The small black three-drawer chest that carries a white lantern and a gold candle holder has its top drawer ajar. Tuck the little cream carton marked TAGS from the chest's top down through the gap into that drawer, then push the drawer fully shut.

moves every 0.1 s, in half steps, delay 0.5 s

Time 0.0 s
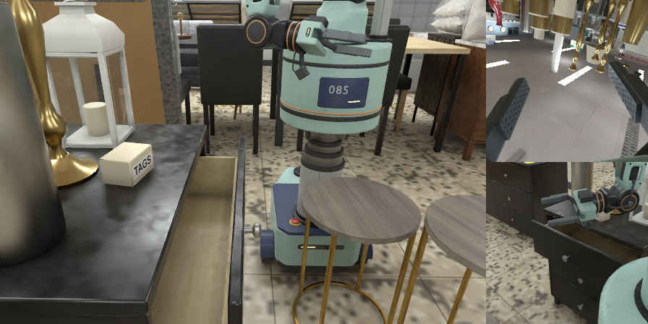C525 R564515434585507448545539580080e516418483

hold
R488504498499498506500
R470510495496492515500
R447518490492488525500
R429524487490482535500
R417528485489480541500
R411530484489478545500
R408530481489478545500
R406530481489478545500
R404528481487478544500
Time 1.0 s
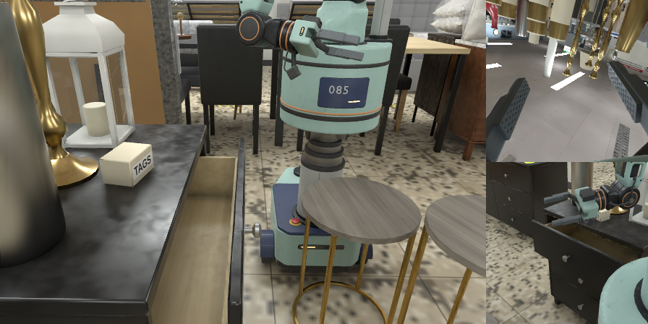C525 R559517433587513452538545581080e516418484

R404526481487478544500
R402526480487478544500
R402526480489478545500
R402526480489478545500
R402526480489478545500
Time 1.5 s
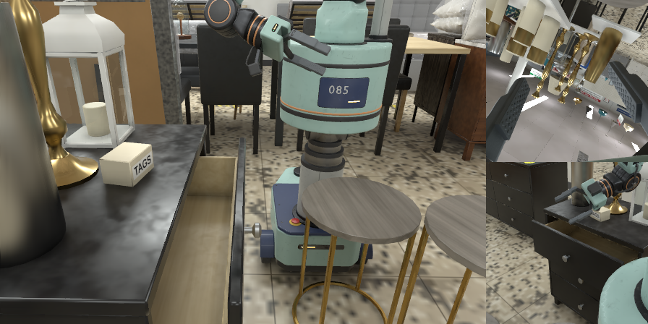C525 R541523429586536463510559580080e517417483

R402524480487478544500
R400526480487478546500
R398524478487478546500
R398524478489478545500
R397524475489478545500
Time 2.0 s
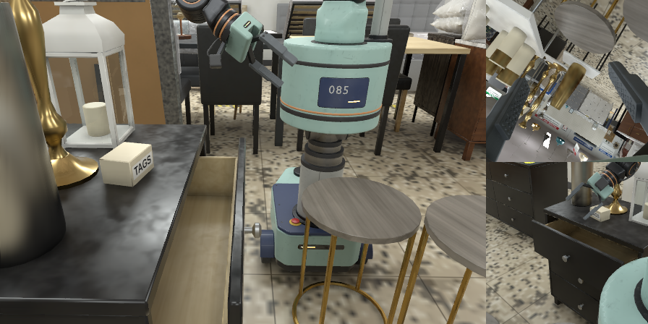C525 R521528425576558472479564574080e518418481

R396526477489478545500
R399526476487478544500
R396526477487478546500
R396526477487478546500
R397528475487478546500
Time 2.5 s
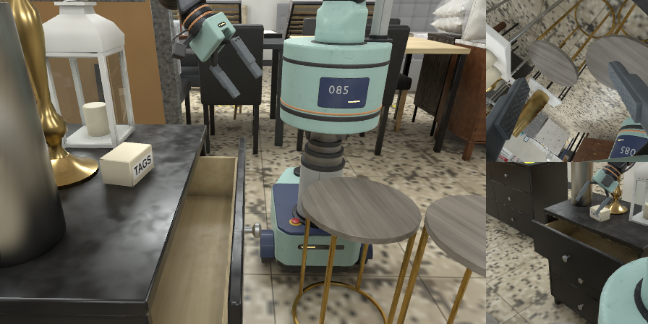C525 R501534421559577477448558563080e518421479

R399530476489478545500
R399530476489478545500
R399532476489478545500e490530486
R399534476487478544500e488532488
R406536477487480544500
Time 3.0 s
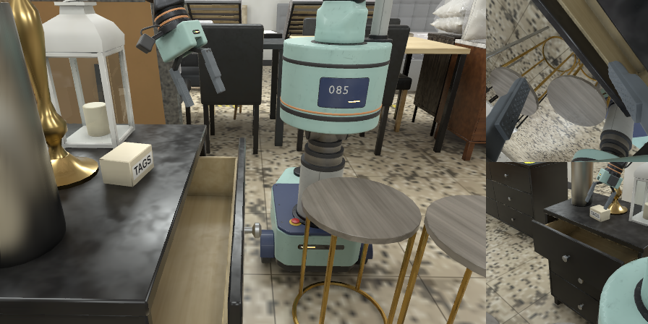C525 R482538416538589477426545550080e516425476

R414538478487482541500
R428534482490484535500
R441530487491486529500
R461522490495490521500
R479512495
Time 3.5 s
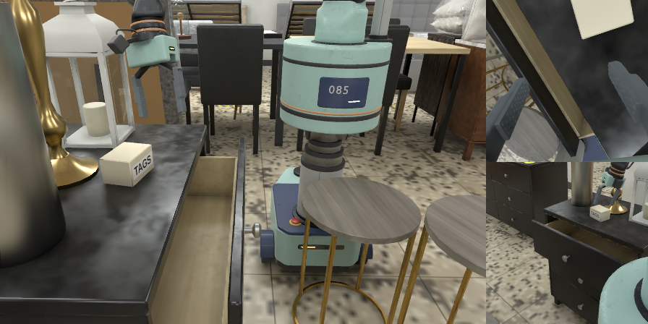C525 R460546411511596473407520532080e514431474

R490504498
hold
hold
hold
R511516494492500501500
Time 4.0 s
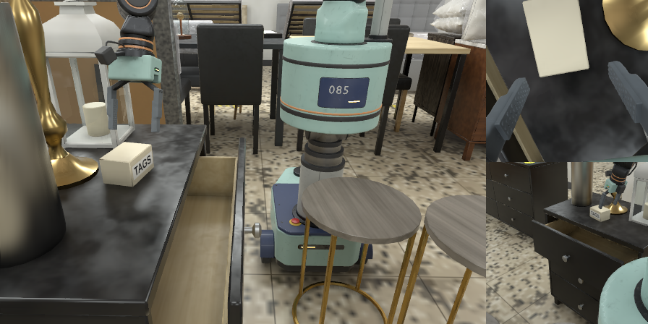C525 R447552407494594467402501521080e510437473

R518532489483500503500
R518548487477500504500
R510550485477500504500
R502546486479500505500
R498536488483500503500
hold
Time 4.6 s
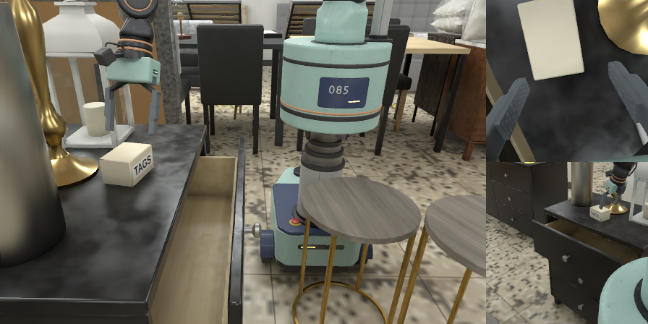C525 R446553407492594466402500521080e510437473

hold
hold
R502500500500500500478
hold
hold
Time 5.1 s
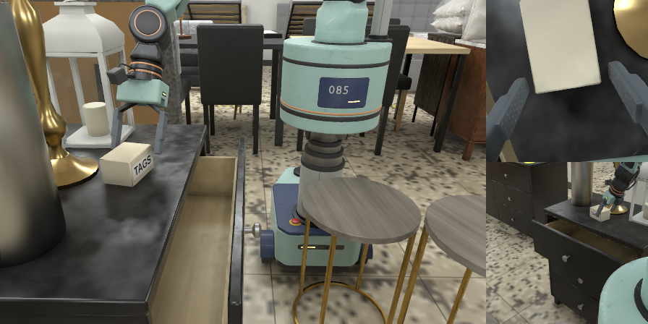C525 R448562404490588453402500521080e501442480

hold
hold
R500498502500500500497
hold
hold
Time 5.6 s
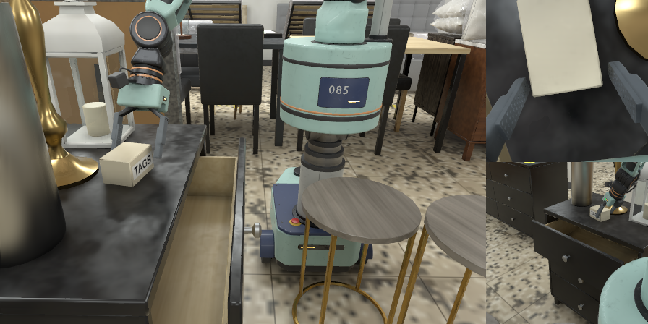C525 R448564404490587451402500521077e499443482

R500498500
hold
hold
hold
R510478502503510494500
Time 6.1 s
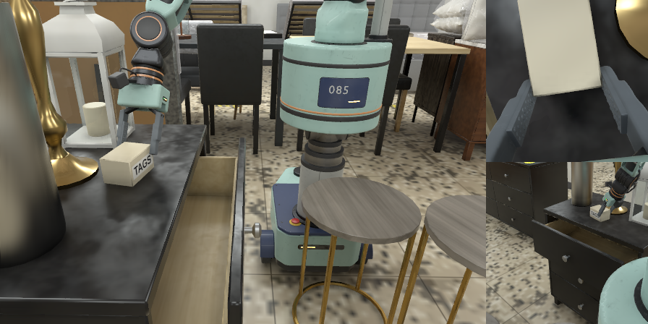C525 R448564404490587451402500521059e499443482

R522458503508518489500
R540442500513530484500
R553440500517536480500
R563452496518540477500
R570464495520542477500
R574474494520542475500
R576480496520542475500
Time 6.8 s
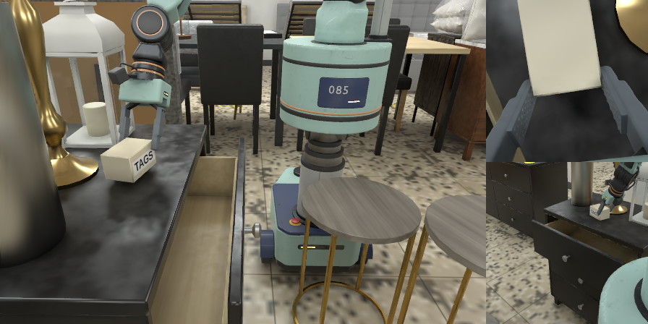C525 R450561404490588453403502525059e502441480

R579484488520542475500
R581486489520542477500
R581484485520542477500
R579486486520542477500
R573488487518542475500
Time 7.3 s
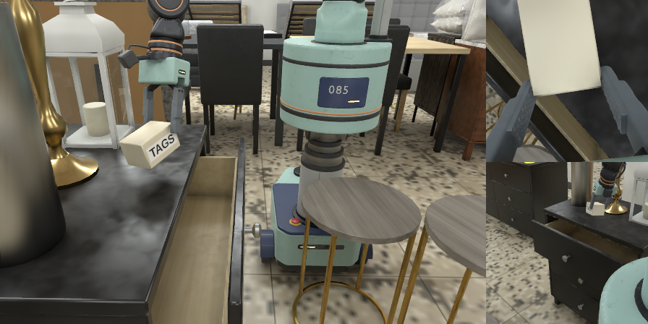C525 R462553404493594467414512550059e520432468

R566490490518540475500
R556494495518542475500
R550496494520542475500
R544498493520542475500
R538500492520540475500
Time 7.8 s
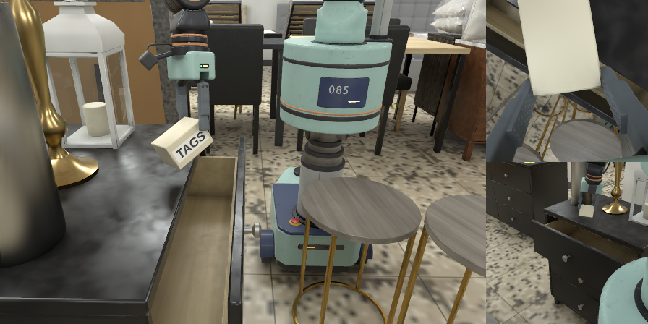C525 R479550401503598482438516577059e534431459

R534504491520540475500e499540482
R528504490518540477500e495540483
R526506492518538477500
R524504492516536478500
R517504495513530482500
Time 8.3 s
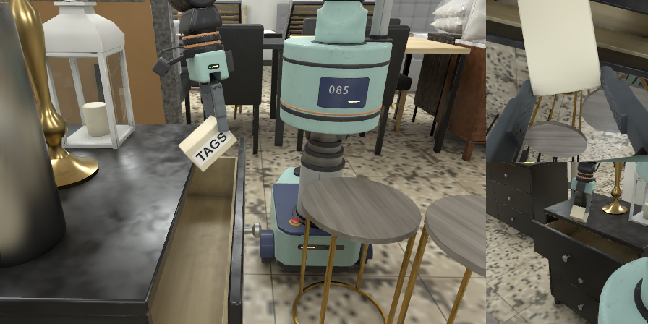C525 R490549399517598493466513593059e539435454

R513502496510524487500
R509500497508514491500
hold
hold
hold
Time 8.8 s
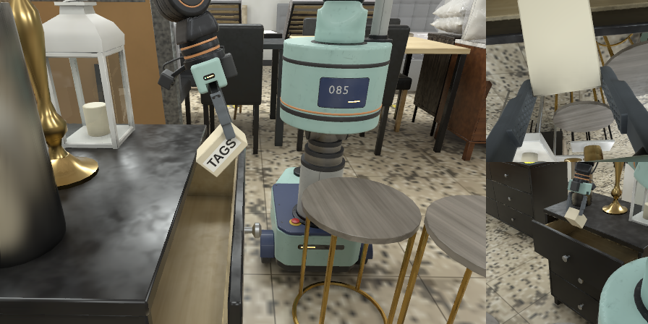C525 R496550397532595499493504600059e538443451

hold
hold
R496520501
R492542501498500498500
R488564500499500496500
R484570499499500494500
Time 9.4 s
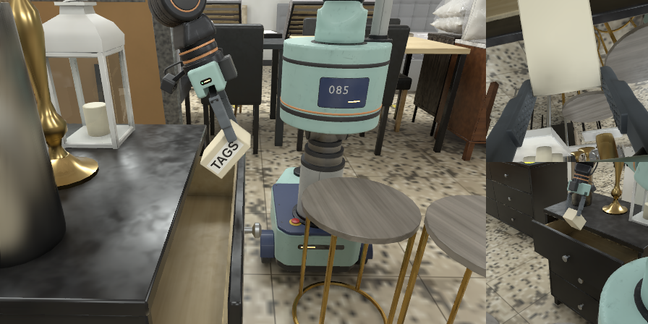C525 R497550397537593500501500600059e536446450

R478572500499500494500
R469572501
R465570501500500502500
R464568500501500508500
R465564501501500520500
R467562501499500530500
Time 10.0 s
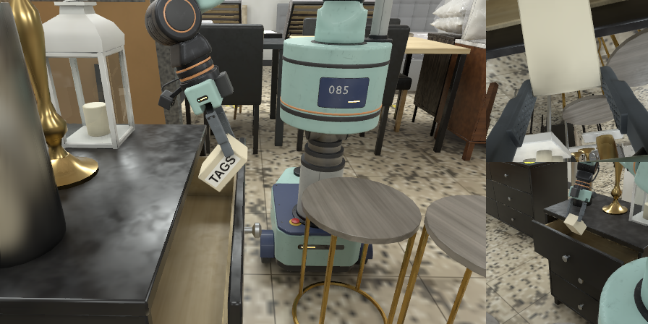C525 R496557397538592499501500600059e533453450

R476558500500500538500
R482552501499500542500
R486552502501500545500
R489550502501500545500e578504468
R491548503501500543500
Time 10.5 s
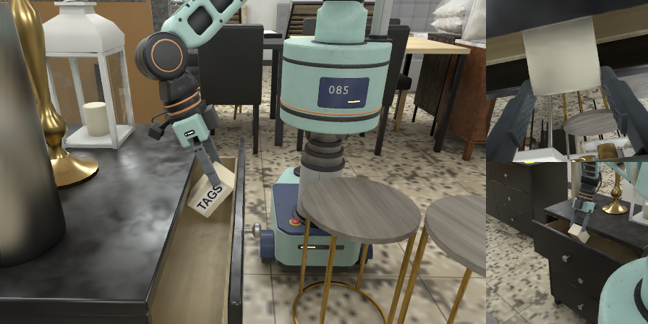C525 R490572397538593500501500600059e527466449

R496550501500500540500
R500556500501500535500
R506560501500500526500
R510566500500500514500
R512566500500500502500
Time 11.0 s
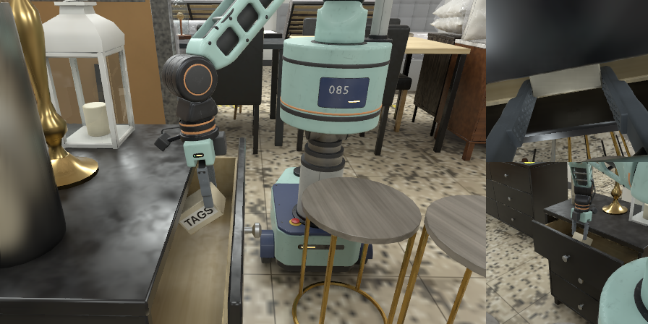C525 R485585397509600500501500600059e537467444

R512558500499500496500
R508546499499500492500
R506532499499500492500
R506524499499500492513
R504516501
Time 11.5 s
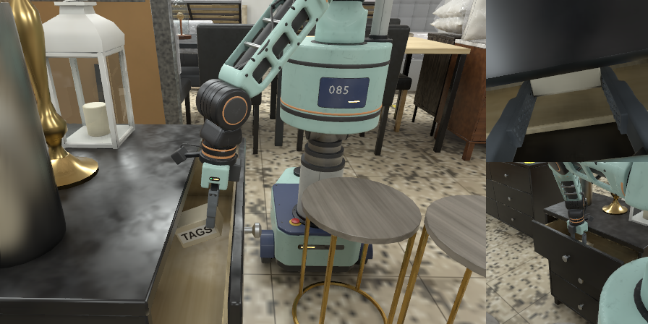C525 R485597397488599500501500600059e549474440

hold
hold
hold
hold
R500498502
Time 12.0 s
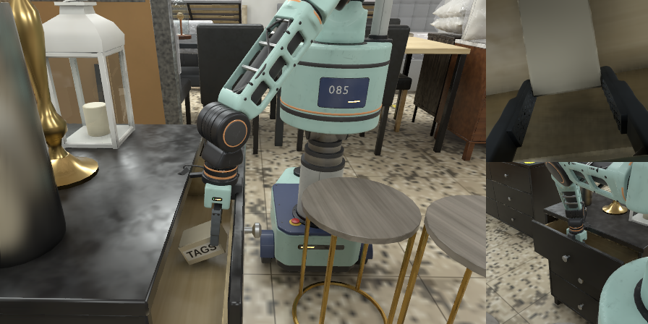C525 R487606397491600500501500600059e545482441

hold
hold
hold
hold
hold
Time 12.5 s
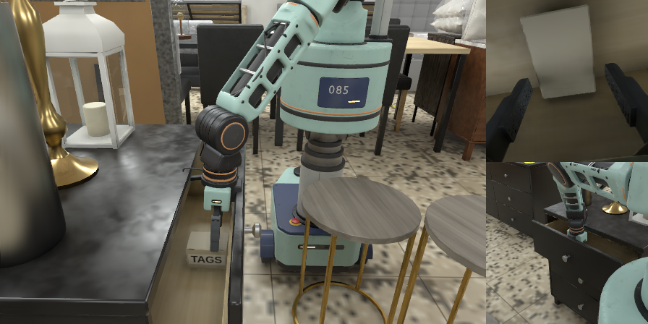C525 R487607397493600500502500600072e544483441

hold
R502500498
hold
hold
hold
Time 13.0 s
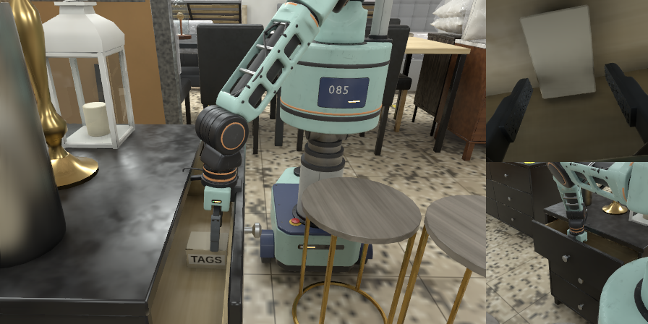C525 R487607397493600500502500600072e544483441

hold
R502474500
R504448501
R506420499500500498500
R508406501
R508396501e522416500
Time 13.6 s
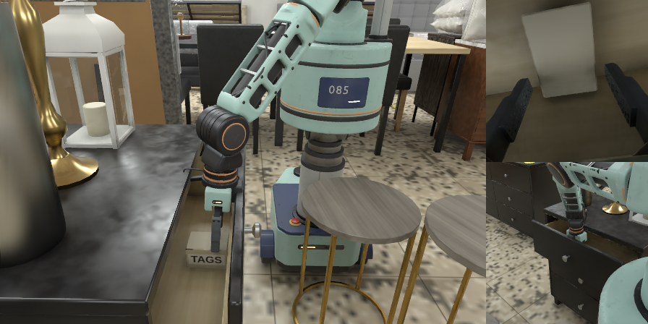C525 R487608397493600500501500600072e545483441

R510390502500500498500e526414502
R514390500
R514394500
R512404500
R512418500
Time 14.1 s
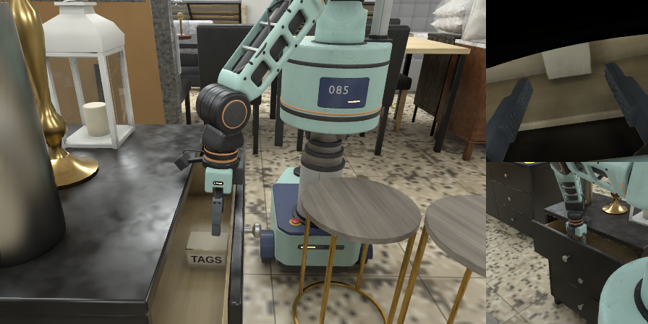C525 R488595396494600500501500600072e546474440

R508446501
hold
hold
R500496500
hold
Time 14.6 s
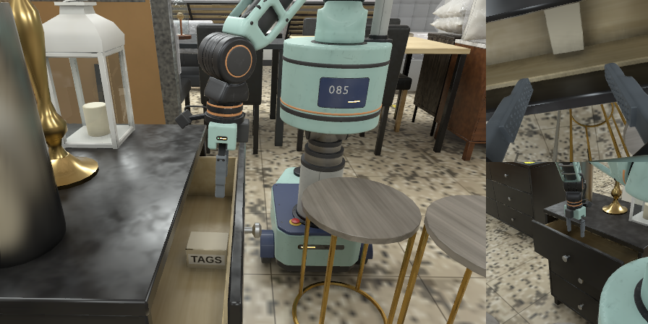C525 R491574396494600500501500600072e552456442

hold
hold
hold
R498500502
hold
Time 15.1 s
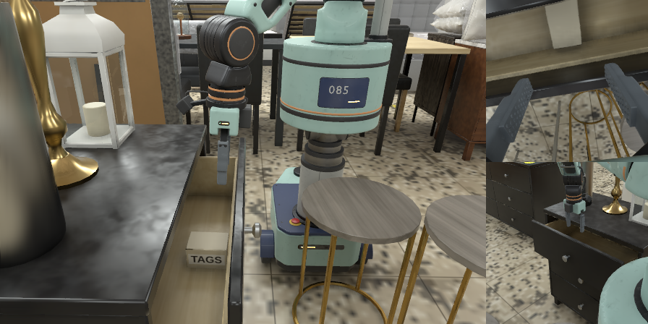C525 R491570397495600500501500600072e554451443

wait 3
R520496499495500507460
R541494496489502517460
R566492494481504527460
R576496494476504535460
R572522493474504538470
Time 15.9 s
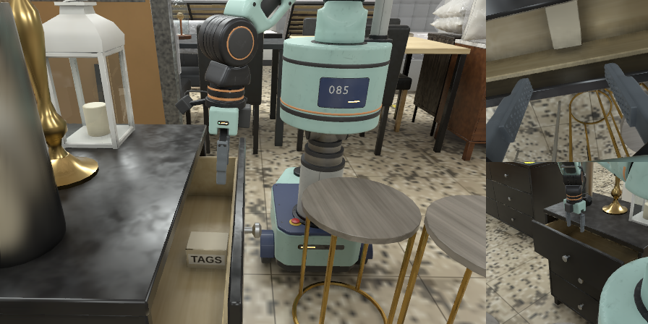C525 R491569397495600500501500600072e553451443

R562546494474506538500
R539574496478506535500
R517590497481504529500
R496586497486502522500
R478570499490502515500
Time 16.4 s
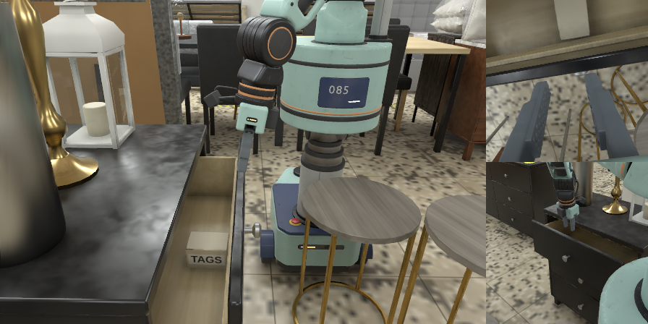C525 R501569395480597490502511599032e565445443

R464542500
R449522500
R431506501
R419502501
R401500500
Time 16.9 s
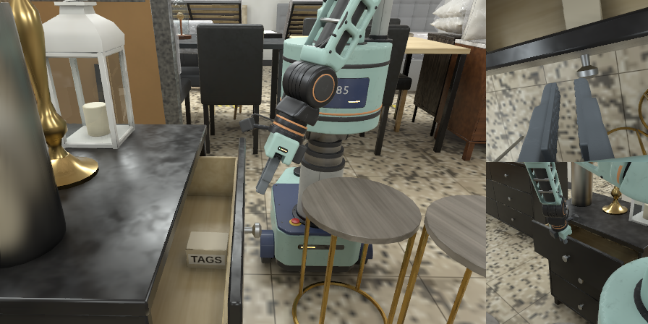C525 R507583394461589479502524597014e573451440

R392500501
R400498502
R411498502
R426498506
R442498505
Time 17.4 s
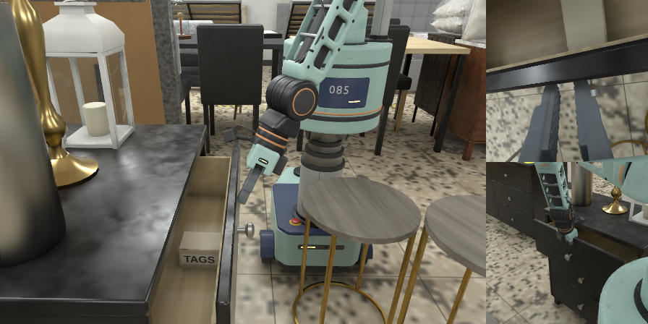C525 R498588394458588477501526596013e563456440

R459498504
R469498503
R478498500
R482498501
R484498501
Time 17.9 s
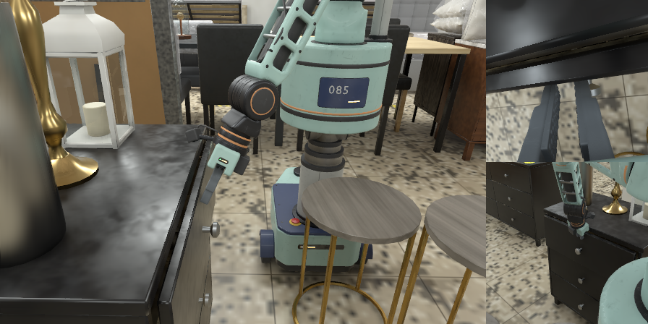C525 R479588394458588476501526596014e550459442

R486498502
R486498502
R488498502
hold
R488498500
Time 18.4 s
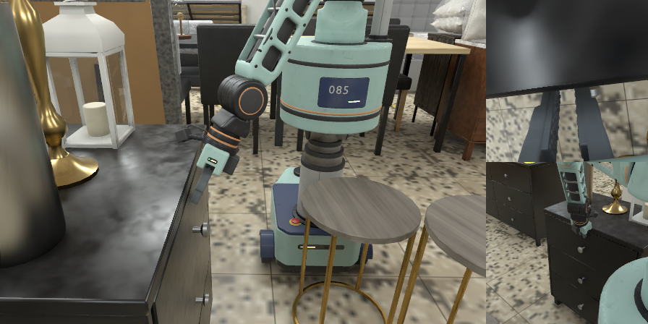C525 R475588394458588476501526596013e547460442

hold
R486498500
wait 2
R514490500
R542480501500500502540
R573460500500500502540
R595442499500500502540
R593432499500500500540
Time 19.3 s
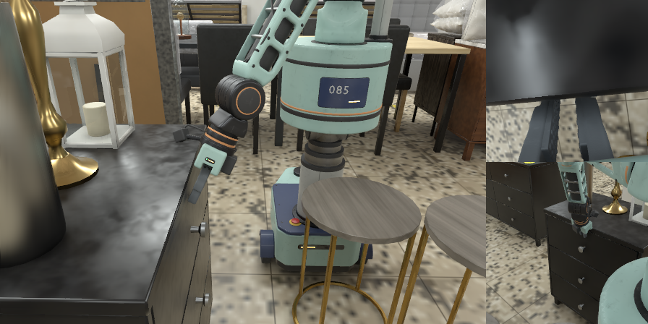C525 R474588394458588477501526596013e546460442

R585428501500500500540
R569434501500500500527
R555446501
R534466501
R520482501
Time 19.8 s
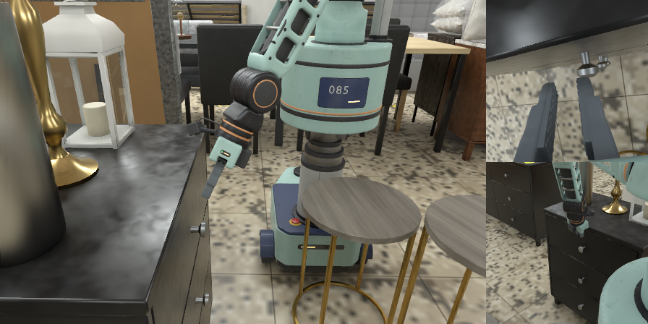C525 R483583394458587476501527596027e553454442

hold
R502498500
hold
hold
hold
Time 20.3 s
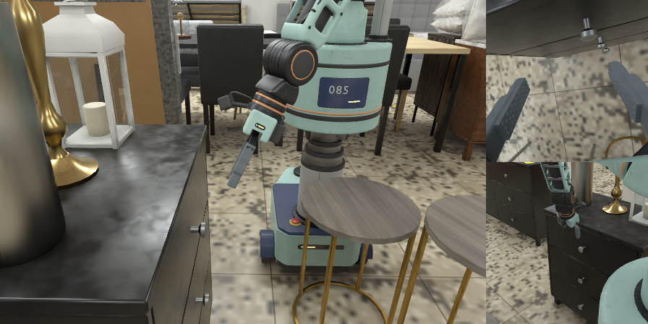C525 R496571394457587476501527596080e567443443

hold
hold
hold
hold
hold
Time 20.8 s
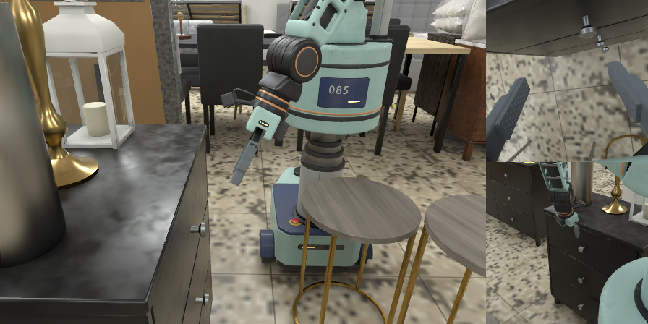C525 R497571394457587476501527596080e569443443

hold
hold
hold
hold
